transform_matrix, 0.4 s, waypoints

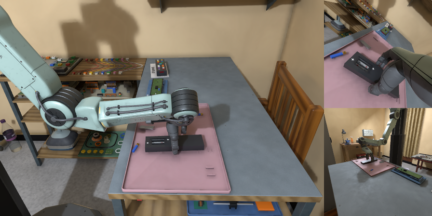R 599 -45 830, 0 2 -100, 19 98 2, 78, tips 20 7 149, 31 104 150, 8 105 149, -13 49 80. Camera 433 -659 1359, 17 84 -52, 98 -22 -3
matrix: -0.981 0.194 0.003 0.599 0.194 0.981 0.018 -0.045 0.000 0.018 -1.000 0.830; gripper: 0.078; thumb: 0.020 0.007 0.149; index: 0.031 0.104 0.150; middle: 0.008 0.105 0.149; ring: -0.013 0.049 0.080

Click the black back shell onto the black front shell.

matrix: -0.981 0.194 0.005 0.599 0.194 0.981 0.017 -0.045 -0.001 0.018 -1.000 0.826; gripper: 0.070; thumb: 0.020 0.011 0.149; index: 0.031 0.099 0.150; middle: 0.008 0.100 0.149; ring: -0.014 0.048 0.079
